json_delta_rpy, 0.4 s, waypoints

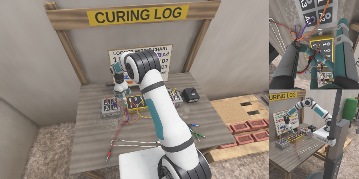R 621 152 191, -13 -8 -99, 42 -91 2, 9, tips 0 -14 132, 97 -31 142, 6 8 130, -8 11 132, -89 -29 145. Base. Camera 20 174 976, 63 -12 -76, -18 -98 0

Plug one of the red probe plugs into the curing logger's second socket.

{"arm": {"position": {"x": 37.1, "y": -92.4, "z": -5.0}, "rotation": {"roll": -0.5, "pitch": 1.3, "yaw": 8.7}, "grip": 0.00, "thumb": {"thumb_x": 0.0, "thumb_y": 5.4, "thumb_z": -4.1}, "index": {"index_x": 2.9, "index_y": -0.9, "index_z": -2.2}, "middle": {"middle_x": -1.0, "middle_y": -1.0, "middle_z": -0.1}, "ring": {"ring_x": 3.0, "ring_y": -4.9, "ring_z": -3.9}, "little": {"little_x": -0.5, "little_y": -0.3, "little_z": -0.4}}, "base": {"forward": 0.0, "left": 0.2, "turn_left": 0.0}}
